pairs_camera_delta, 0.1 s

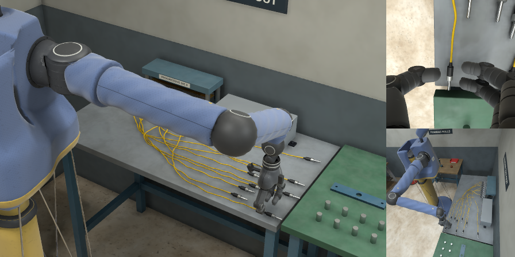R 262 275 2092, -1 84 55, 56 -45 70, 32, tips 0 -28 159, 15 26 160, -15 26 160. Base. Camera 1414, 0 -84 -55

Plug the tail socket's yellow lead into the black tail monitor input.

position x=+3 y=+14 z=+2 rotation rx=-0.4 ry=+0.7 rz=+0.2 grip=+1 thumb thumb_x=+0 thumb_y=+0 thumb_z=+0 index index_x=+0 index_y=+0 index_z=+0 middle middle_x=+0 middle_y=+0 middle_z=+0 | base forward=+0 left=+0 turn_left=+0.0
